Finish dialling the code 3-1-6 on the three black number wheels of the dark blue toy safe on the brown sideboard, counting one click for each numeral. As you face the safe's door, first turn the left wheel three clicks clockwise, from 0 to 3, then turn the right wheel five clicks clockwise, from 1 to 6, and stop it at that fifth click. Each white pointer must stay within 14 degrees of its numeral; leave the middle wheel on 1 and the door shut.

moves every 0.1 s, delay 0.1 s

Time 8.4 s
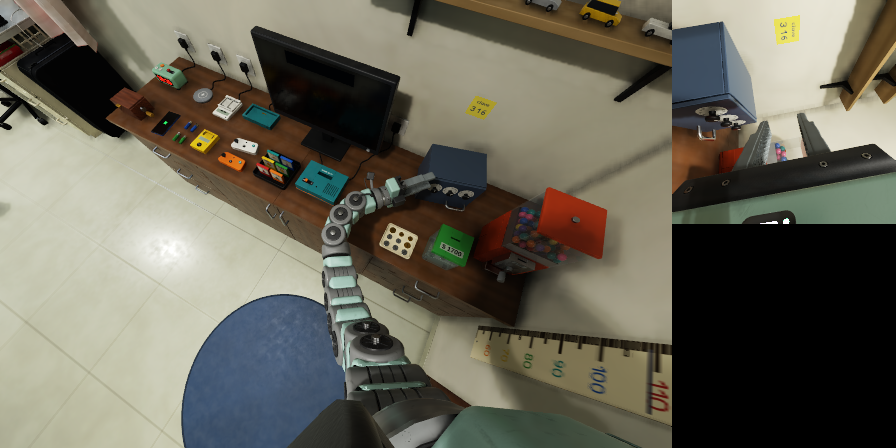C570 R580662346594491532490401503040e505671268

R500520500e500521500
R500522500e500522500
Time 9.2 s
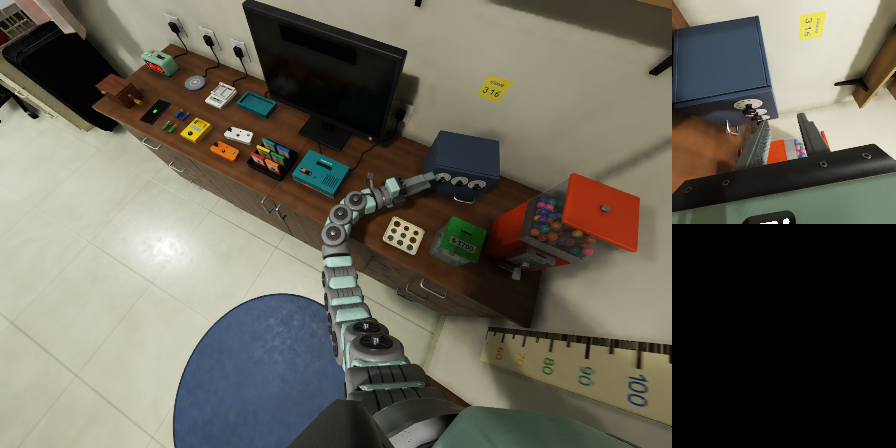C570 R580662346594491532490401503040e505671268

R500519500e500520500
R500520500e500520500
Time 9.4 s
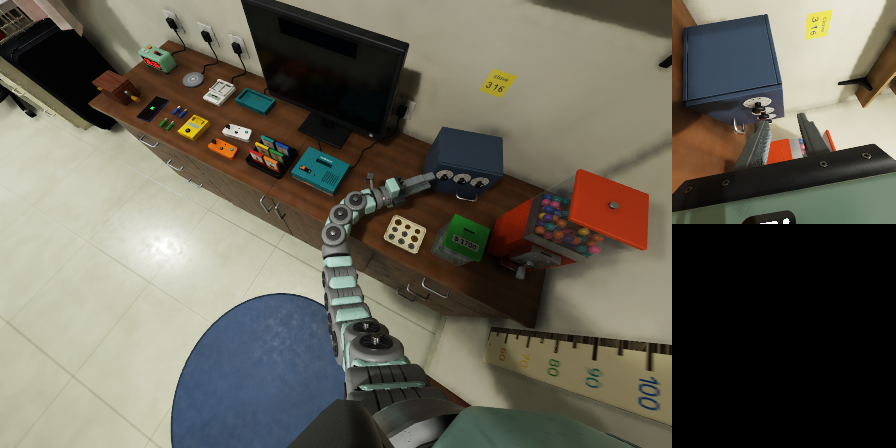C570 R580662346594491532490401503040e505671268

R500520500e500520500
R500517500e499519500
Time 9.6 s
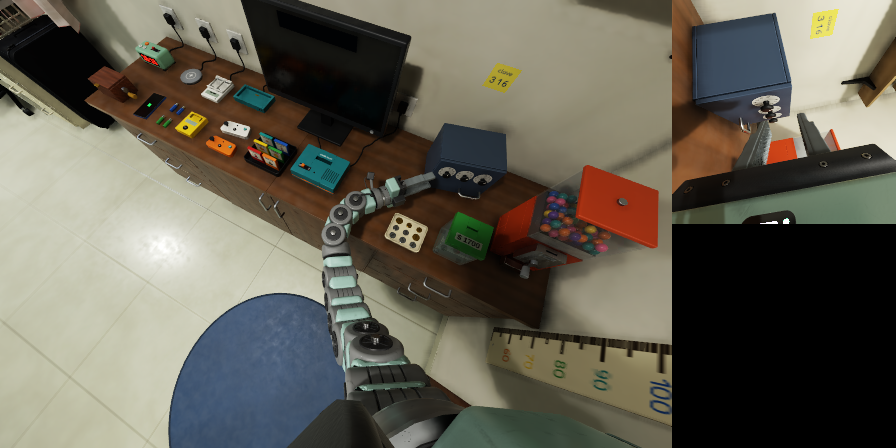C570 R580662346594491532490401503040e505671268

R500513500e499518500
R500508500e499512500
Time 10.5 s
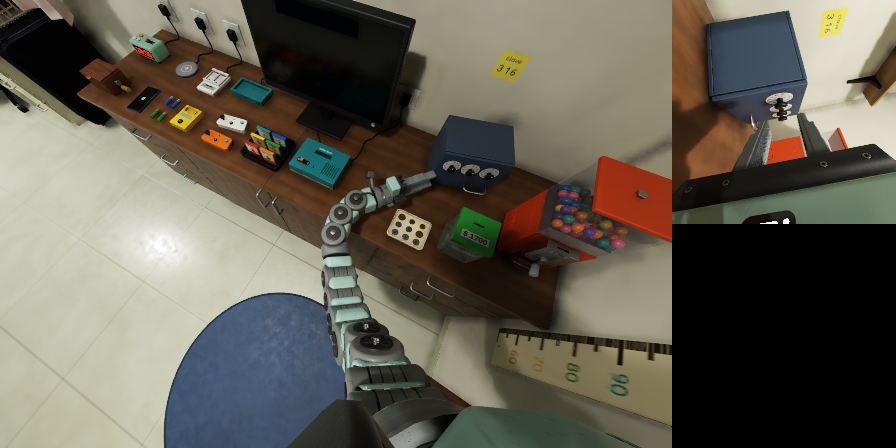C570 R581660347594491532490401503040e506670268

R532500513499499498500
R530499513
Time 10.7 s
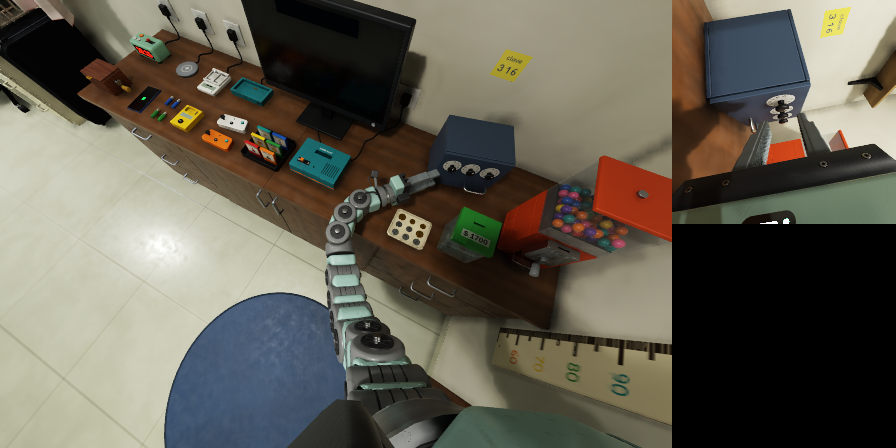C570 R587660349594490532488401503040e511670271

R526500510
R522499507500499500500
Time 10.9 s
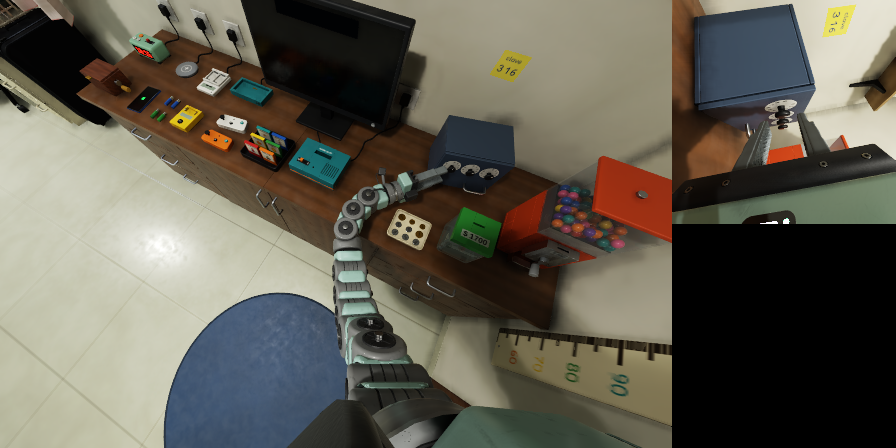C570 R593660352594489533487401503040e515669274

R516500505
R510500503
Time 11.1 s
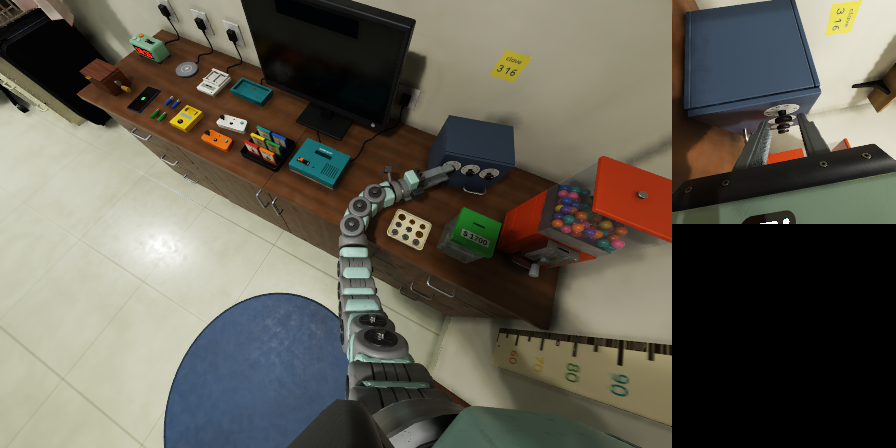C570 R597660353594489533487401503040e518669275

R504500502
hold
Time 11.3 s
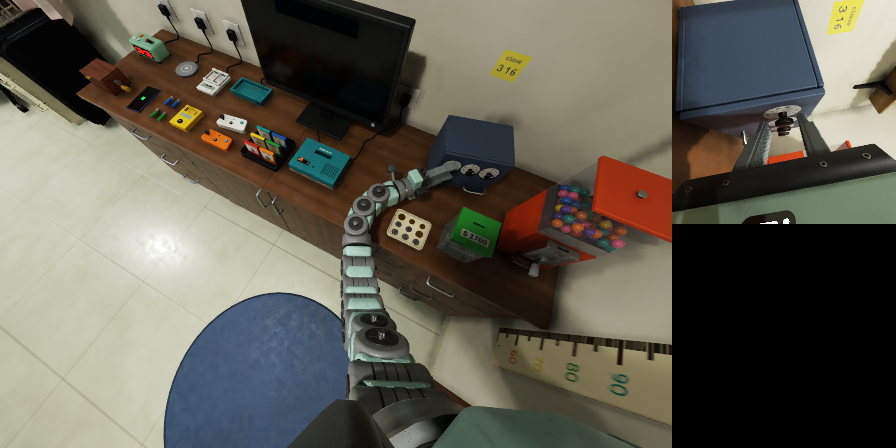C570 R599660354594489533487401503040e519669275

hold
R500500500500500500477
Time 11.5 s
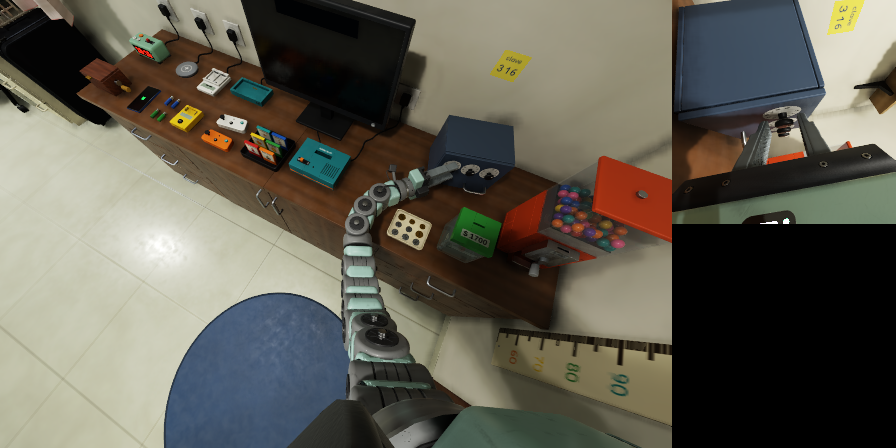C570 R599660354594489534487401503040e519669275

hold
hold
hold
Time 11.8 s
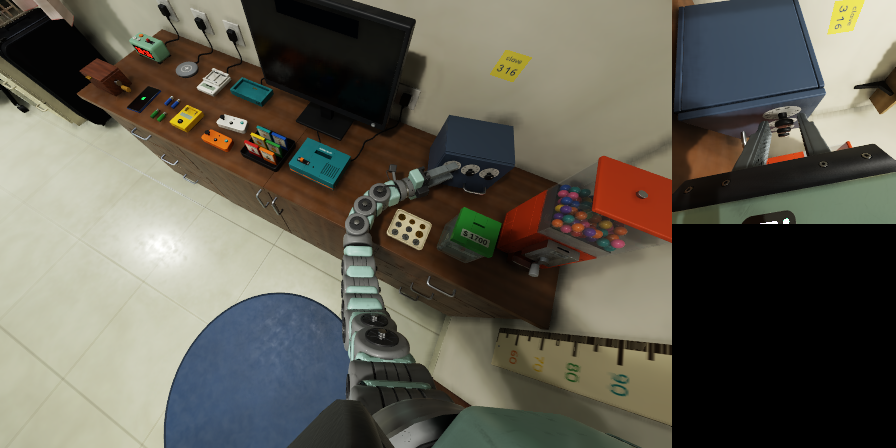C570 R599660354594489534487401503031e519669275

hold
hold
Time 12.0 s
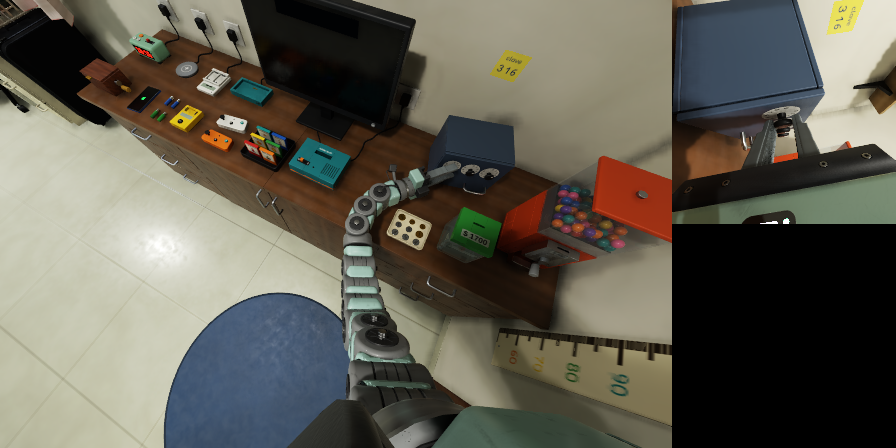C570 R599659354594489533487401503026e519669275

R500501500500500502500
R500501500501500507500
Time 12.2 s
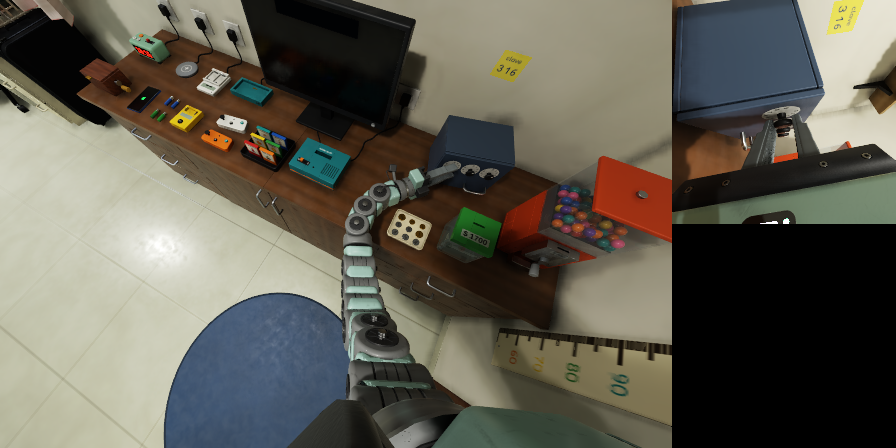C570 R599659354594490533488401503026e518668275

R500502500502500512500
R500503500503500515500
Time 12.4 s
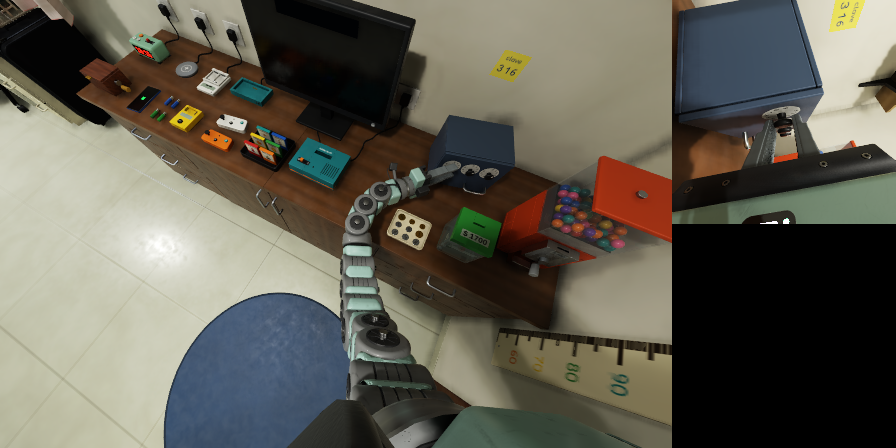C570 R599660354594497534496400501026e517667275

R500503500504500517500
R499503500504501518500
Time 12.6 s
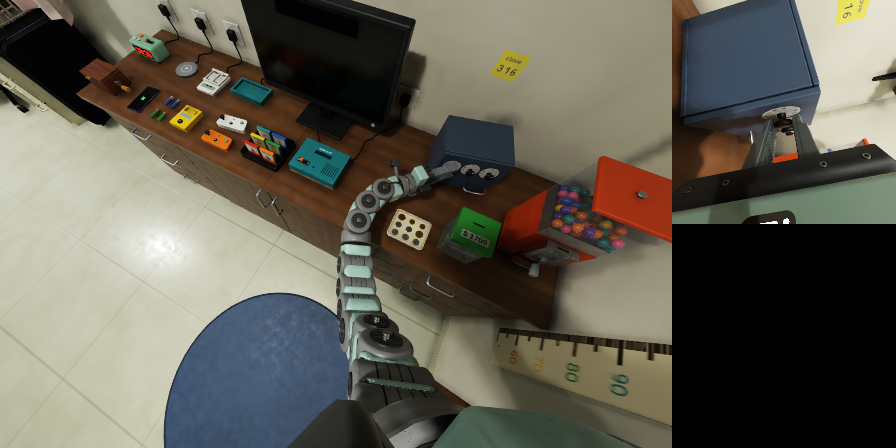C570 R599660354594508534509400498026e515663276

R499503500504501518500e487477510
R499503500504500518500
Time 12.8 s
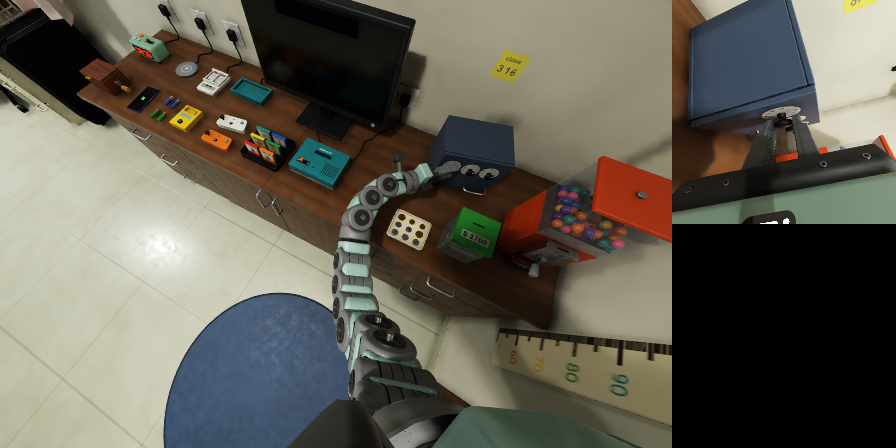C570 R599660354592519533522403495026e512659278

R499503500505500518500
R499503500505500518500
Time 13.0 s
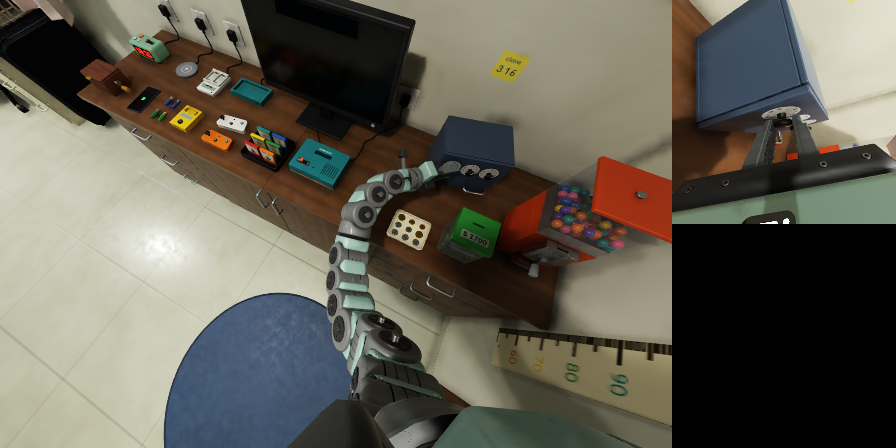C570 R599661354589530534535406492026e510654280

R499503500505500518500
R499503500504501518500
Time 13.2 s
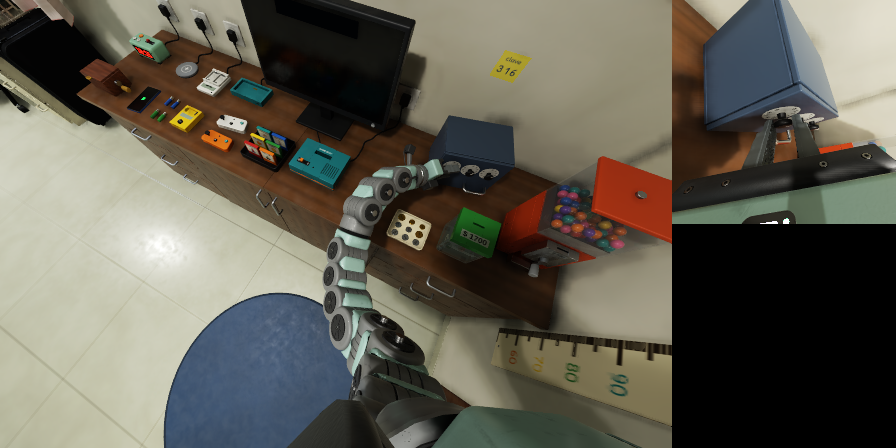C570 R599661354584540536547412489026e510648282

R499503500504501518500
R499503500504501518500
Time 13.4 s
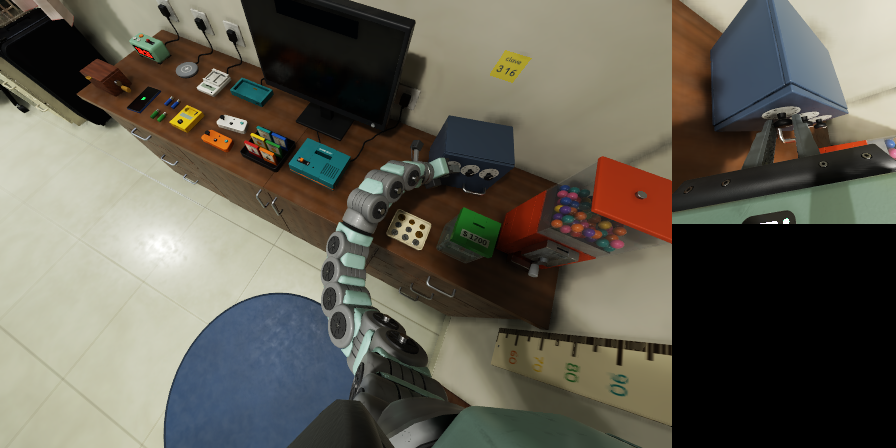C570 R599661354578550537558420487026e510643284

R499503500505500518500
R499503500505501518500
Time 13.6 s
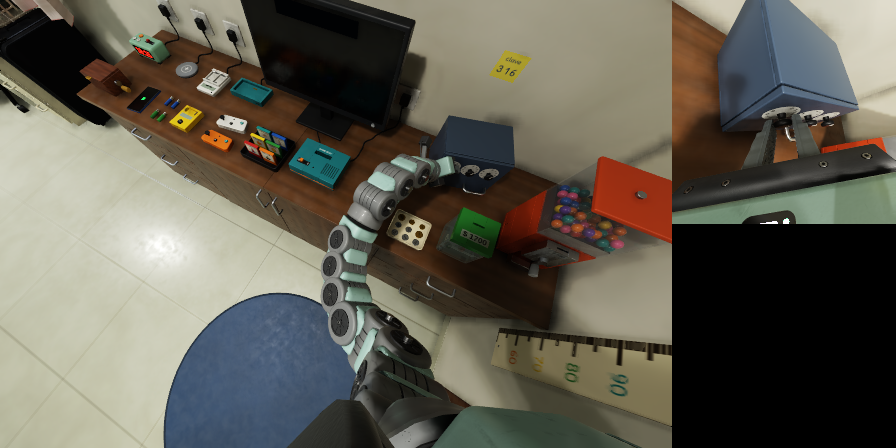C570 R598661354571559539568428485026e512638286

R499503500504501519500
R499503500504501519500
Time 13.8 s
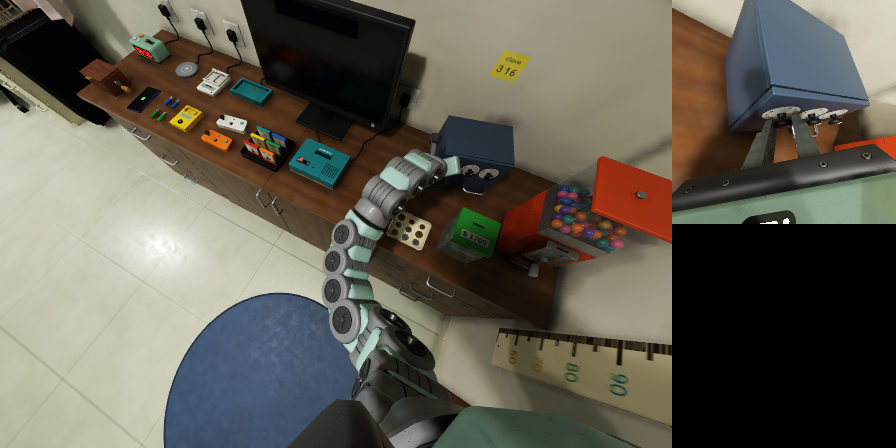C570 R598661354562567541577439483026e516632288

R499503500505501518500
R499503500504501517500
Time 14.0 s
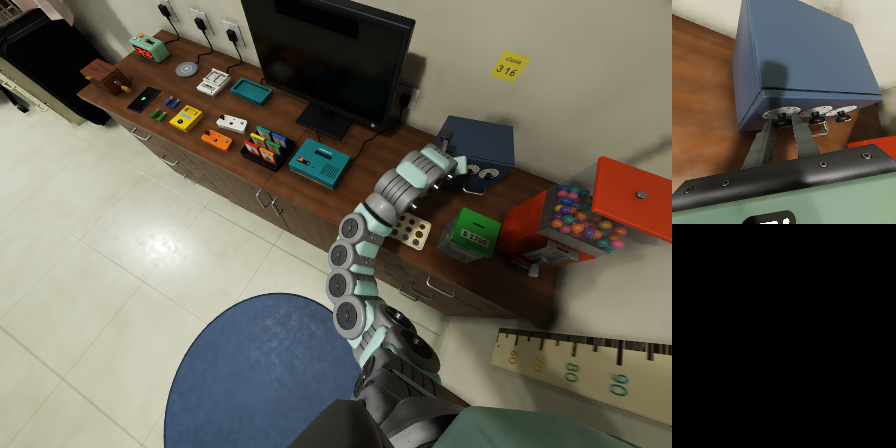C570 R598661354552573543585451481026e520628289

R499503500504501518500
R499503500504501518500
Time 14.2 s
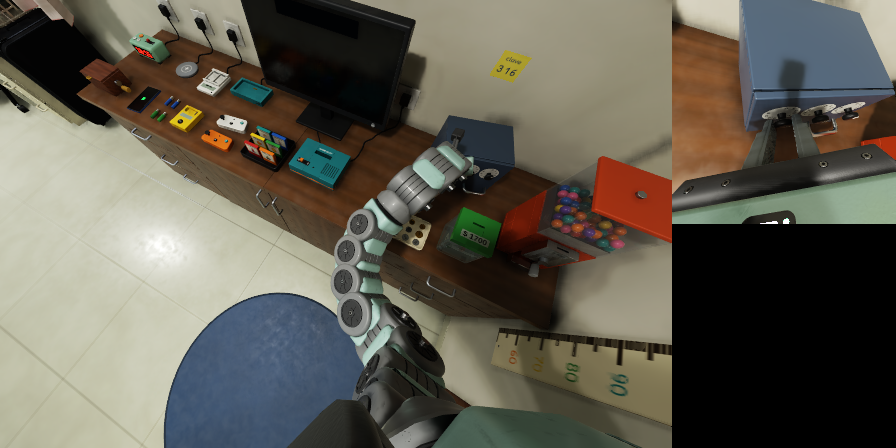C570 R598662354542578546591463480026e525624290

R499503500504501518500e532492502
R498503500504501518500e534498500
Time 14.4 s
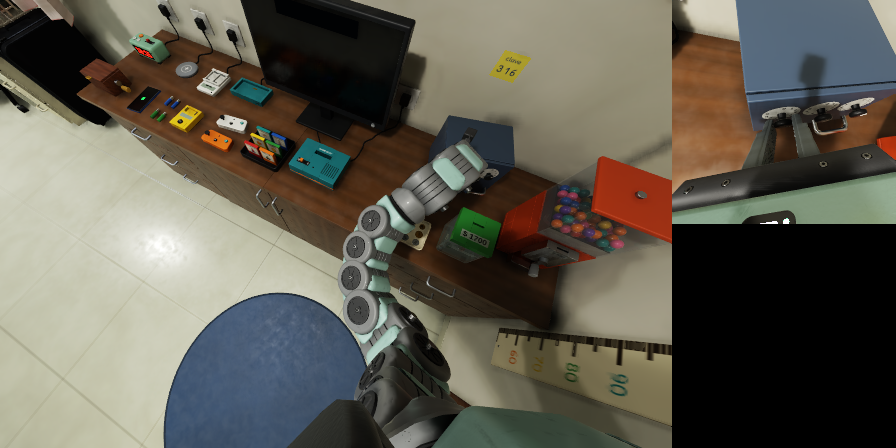C570 R598661354532582548595476479026e532622290

R498502500504501516500
R499502500503501514500
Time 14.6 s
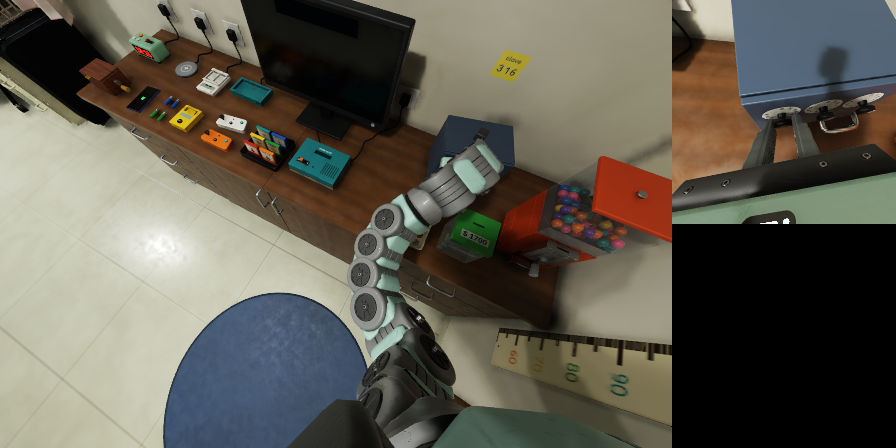C570 R597661354521583551597488478026e539621290

R499502500501501509500
R499502500500501504500
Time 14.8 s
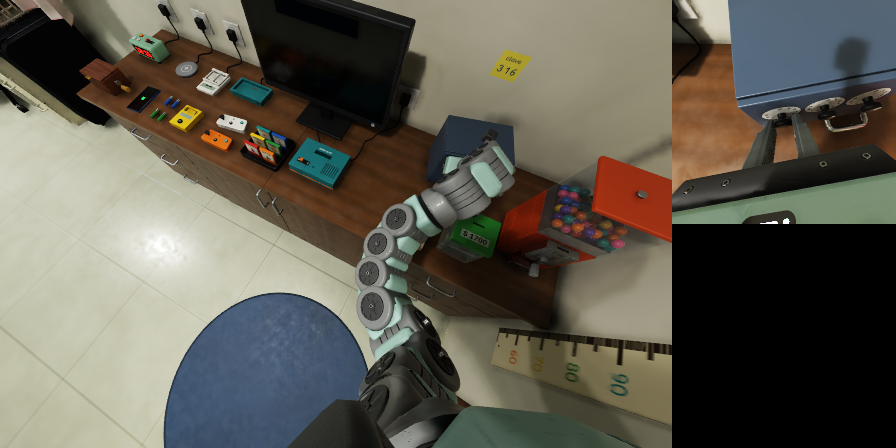C570 R597661354515584552597496478026e543620290

hold
hold
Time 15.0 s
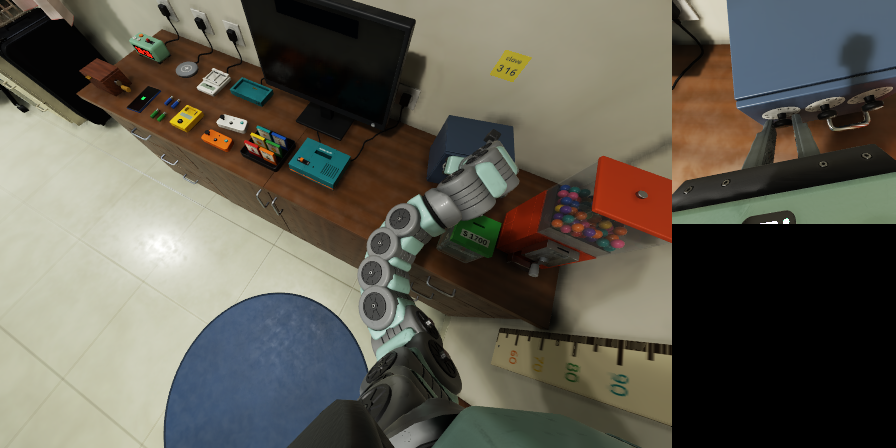C570 R597661354515584552597497478026e543620289

R499502500500501500514
hold
hold
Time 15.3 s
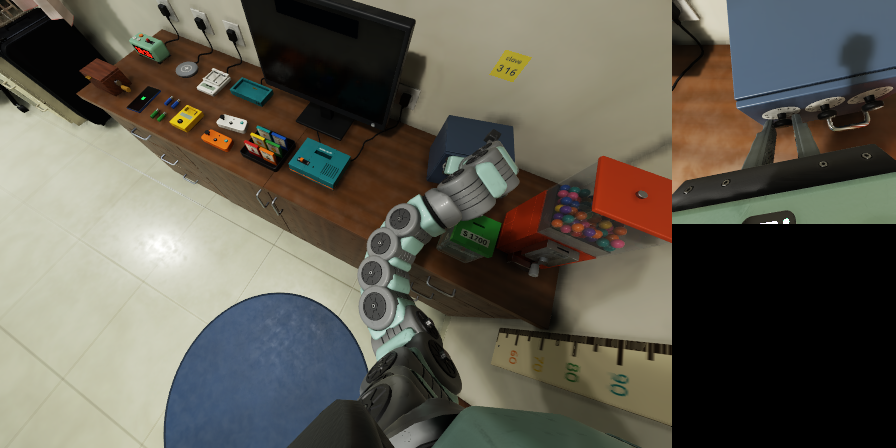C570 R597661354515584552597497478026e543620289

hold
hold
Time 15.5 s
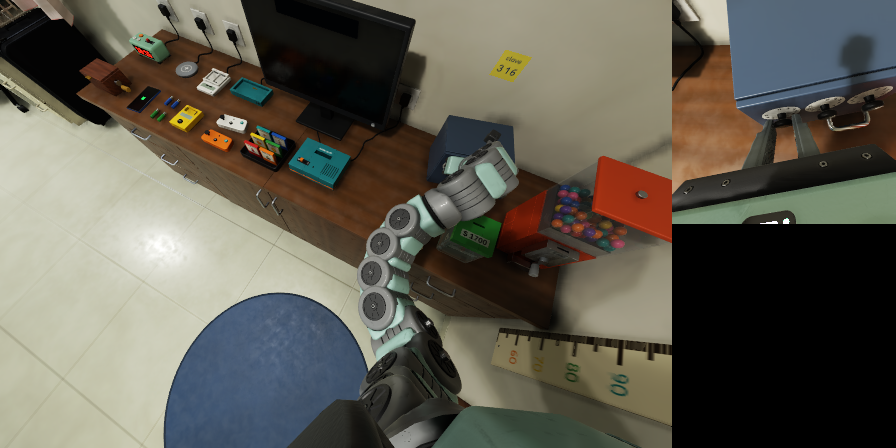C570 R597662354515584552597497478031e543620289

hold
R499496497499501499500
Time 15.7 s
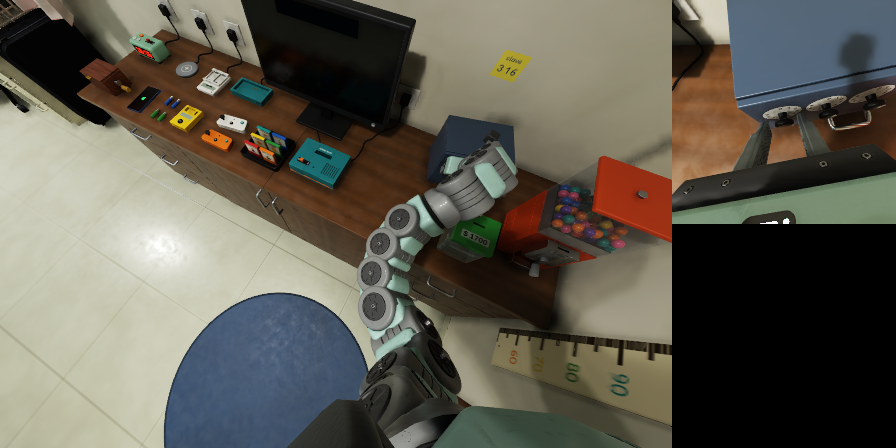C570 R597662354515584552597497477040e543620289

R497489492498501497500
R496483489497501493500
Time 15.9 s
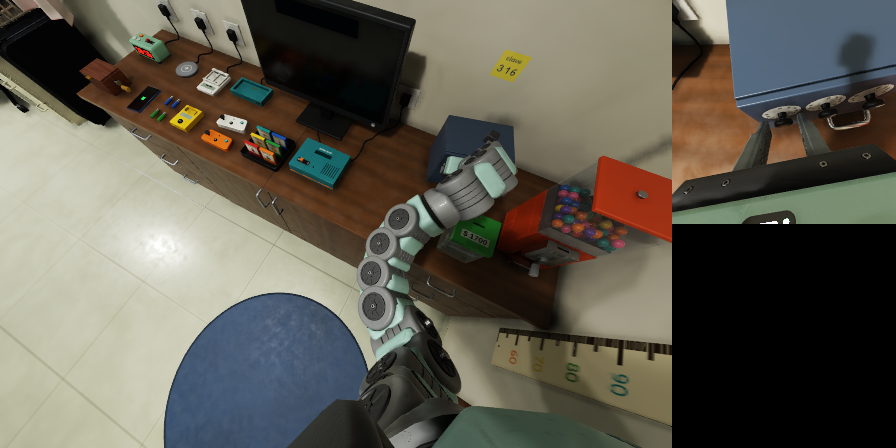C570 R597661354516584551597496477040e541619290

R496482489495501488500
R497482490494501484500e464491508
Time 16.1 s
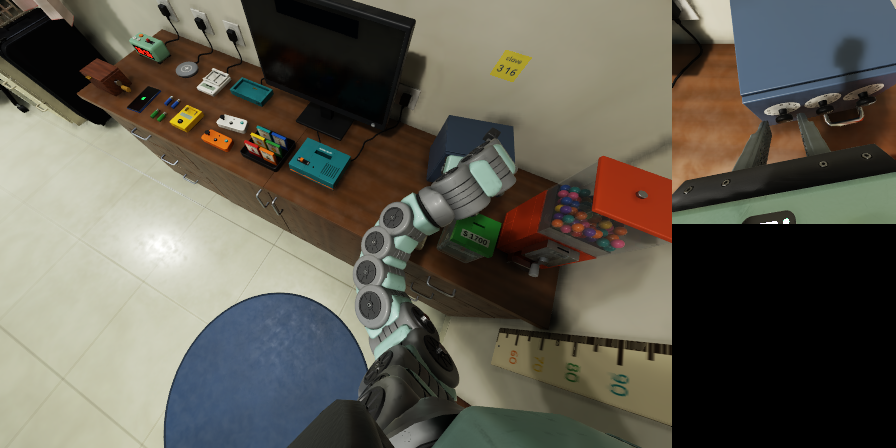C570 R596657351521584549597490476040e536619291

R497485492493500482500
R498489493492500481500
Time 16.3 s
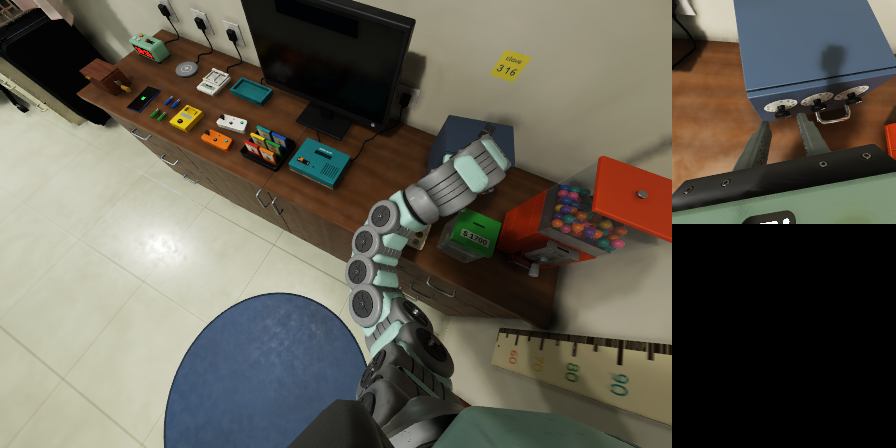C570 R595654349531583546595478477040e528617292

R502492494492501480500
R503494496493502481500
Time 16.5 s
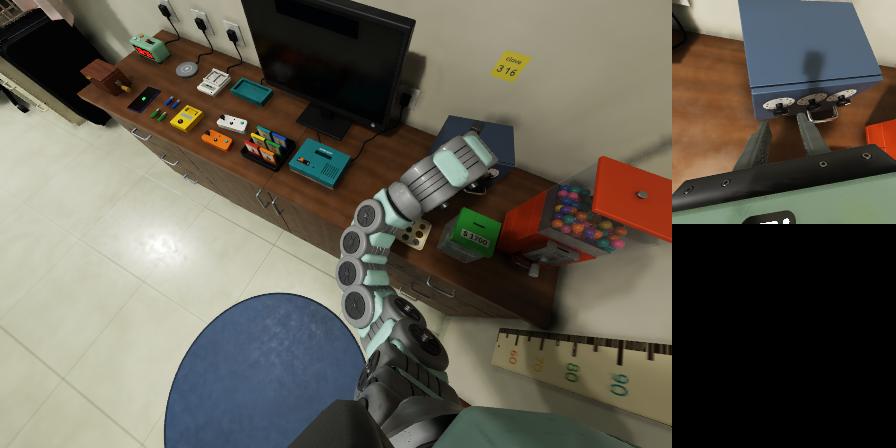C570 R595652348542581541591464479040e522620292

R503497496493502481500
R503498497493502481500
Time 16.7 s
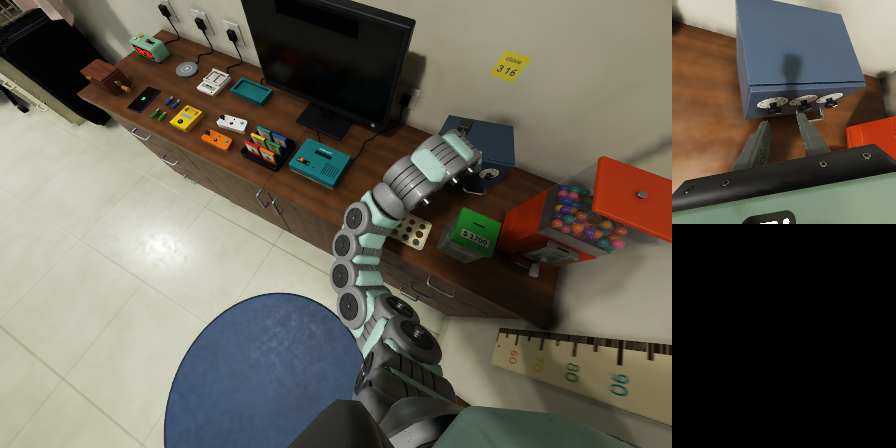C570 R595651347553577537585451480040e517624292

R504501498493501481500
R506504498494501481500
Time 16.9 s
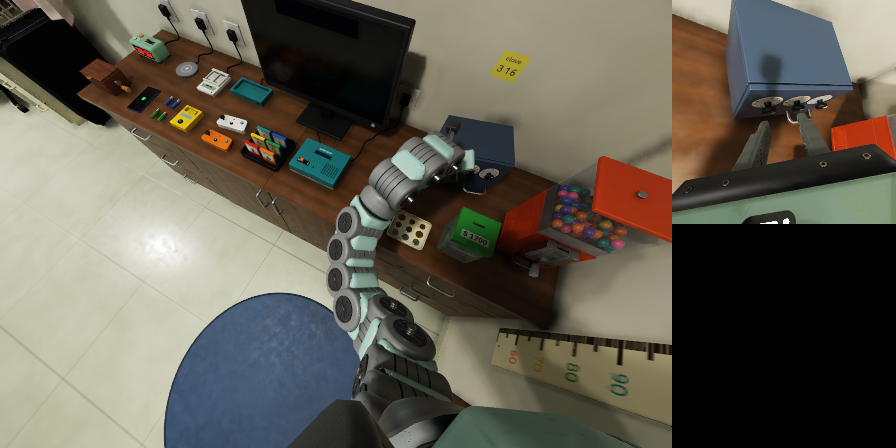C570 R596650346563570532577439481040e514629291

R508505498494502481500
R508506497494502482500
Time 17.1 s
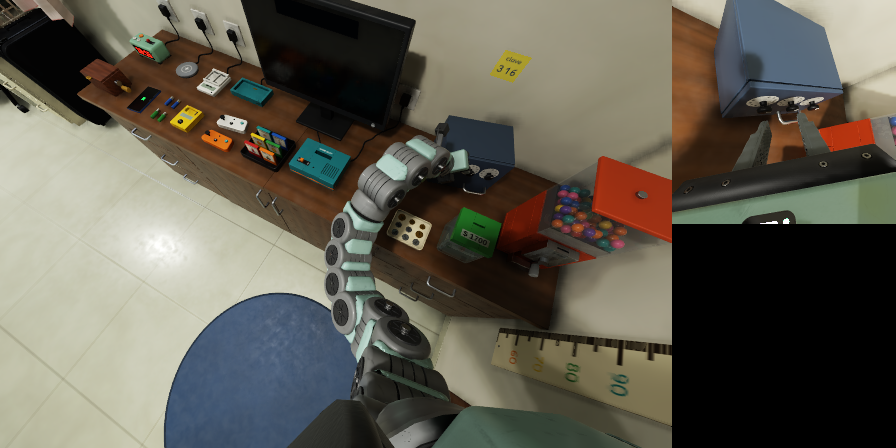C570 R598652346573562529568428484040e512635289

R509504498494502481500
R509507498494502481500
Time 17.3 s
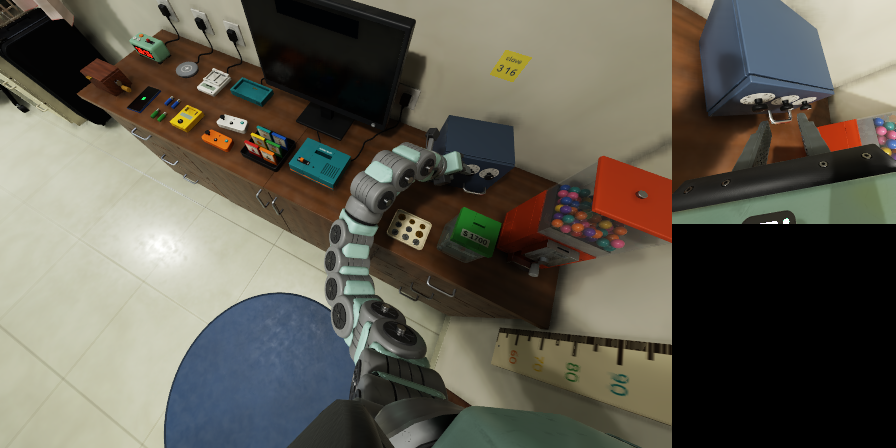C570 R600652345581553525557419486040e512642287

R511509498494502482500
R513509498495501482500
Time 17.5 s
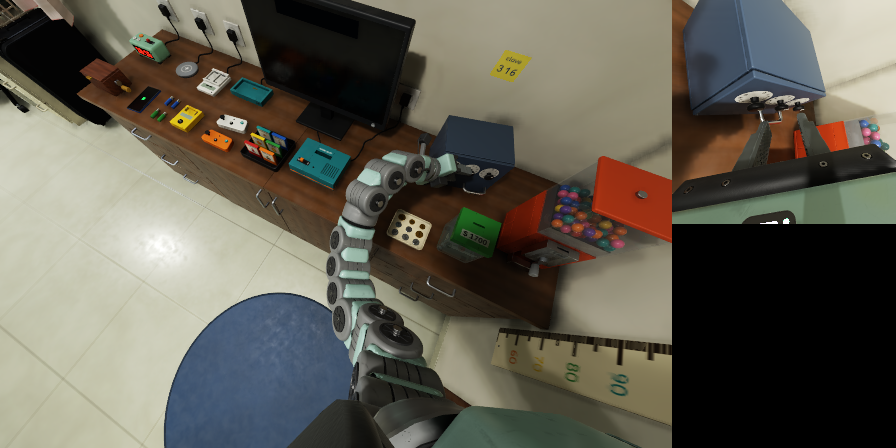C570 R601654345588543521546412489040e513648286

R513509498495501481500
R513509498495502481500
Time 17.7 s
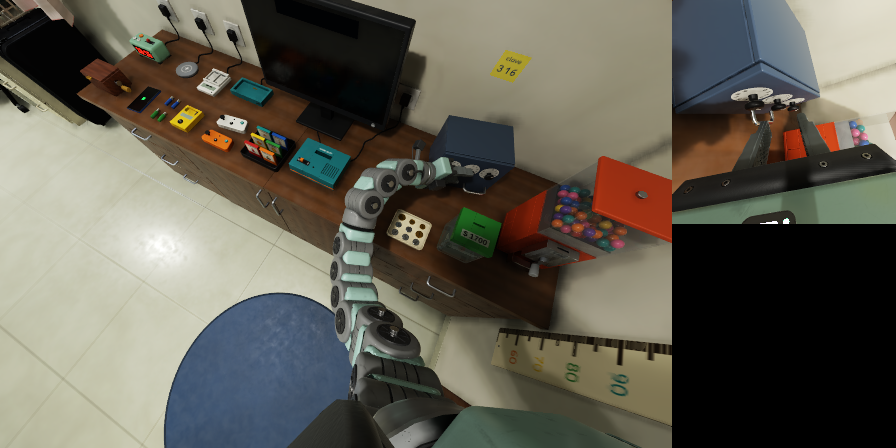C570 R604656345593531519533406492040e515654283

R514509498495502482500
R515508499496501483500
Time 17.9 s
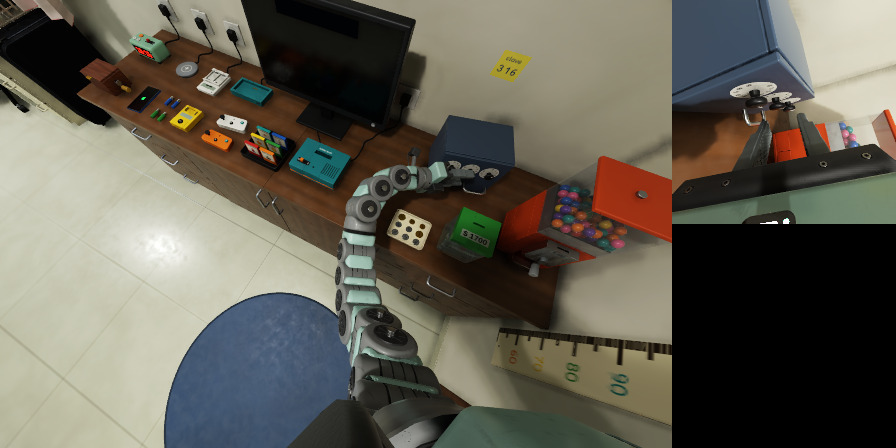C570 R607658345597519516520402495040e519659282

R513509498496500484500
R511507499496500486500
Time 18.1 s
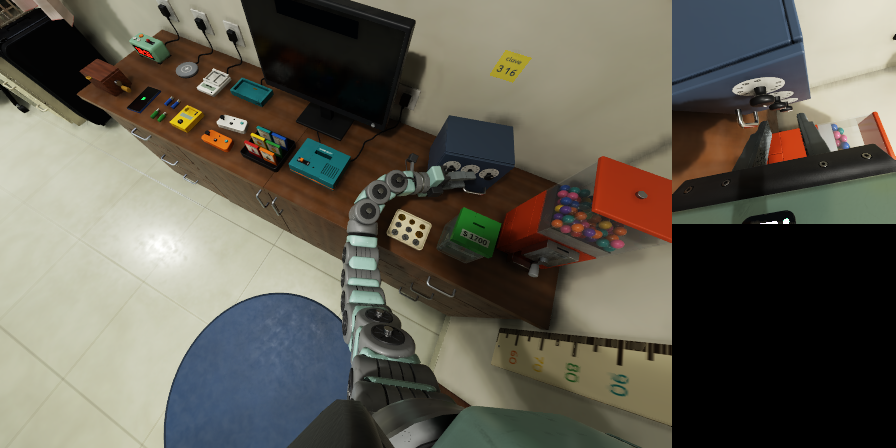C570 R610660344599507515507400498040e522663280

R510504499497500489500
R507503500498500493500
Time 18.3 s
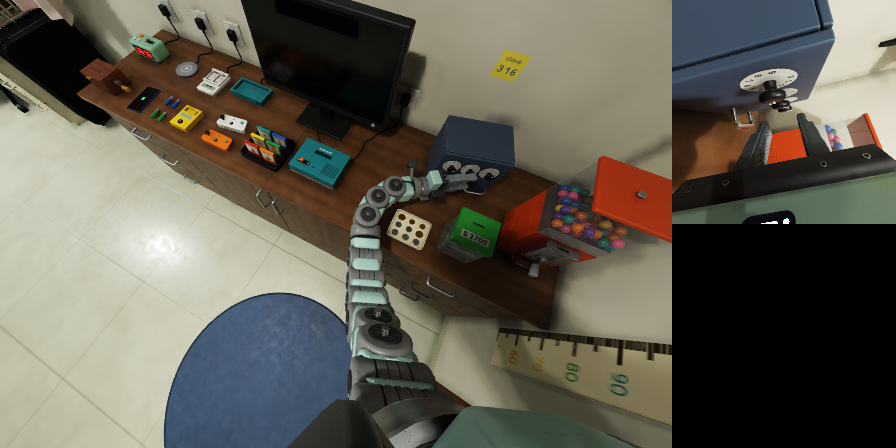C570 R612661344599497515497400501040e525665280

hold
hold
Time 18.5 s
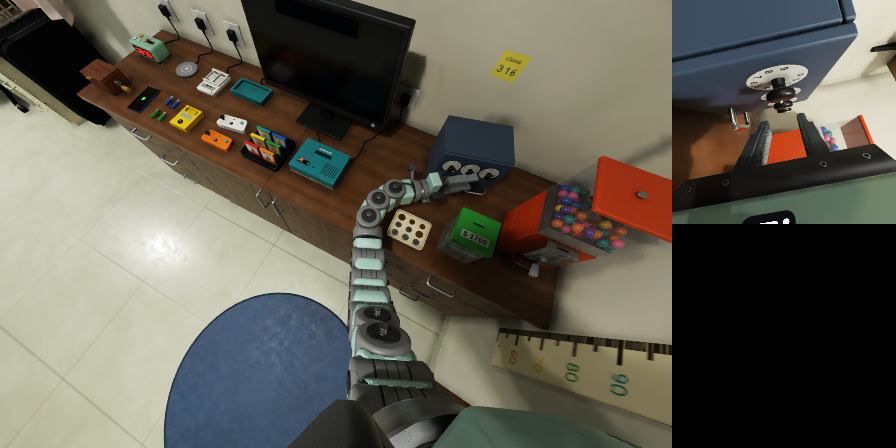C570 R614661344599493515493400502040e526666280

hold
hold
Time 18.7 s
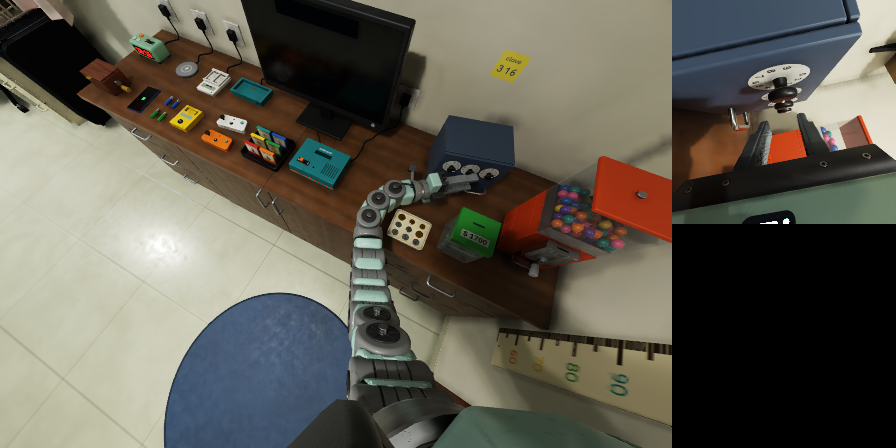C570 R614661344599494515493400502040e526666280

R510499501500499500500
R519498503
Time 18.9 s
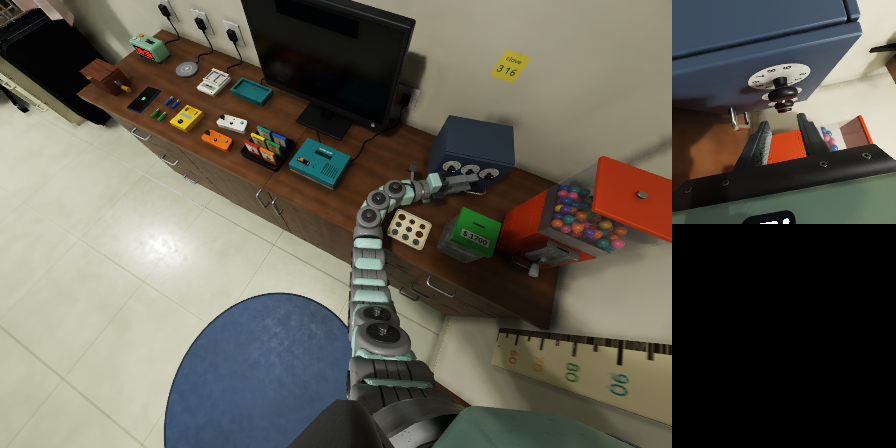C570 R615661344599494515493400502040e527666280

R525497503
R523498504500499500500
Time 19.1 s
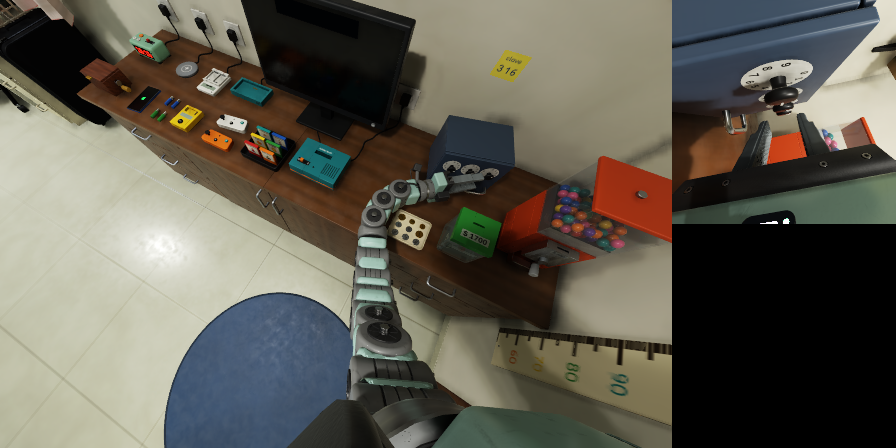C570 R620661345599493515493400502040e530665281

R520498503
R517498503
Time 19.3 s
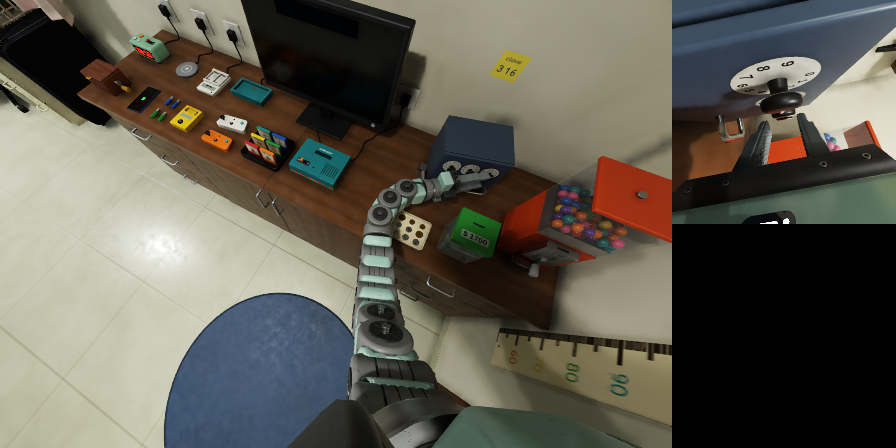C570 R625660345598493516493400502040e533664282

R512498502
R508499502
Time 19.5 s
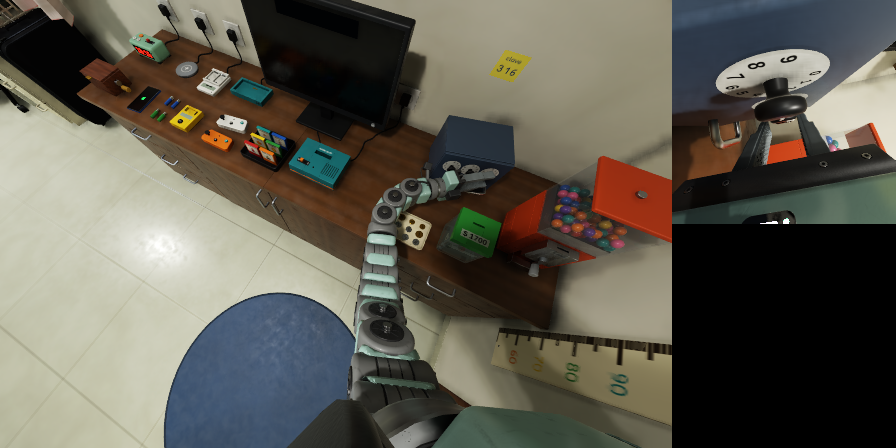C570 R627660346599493516493400502040e535664282

hold
hold
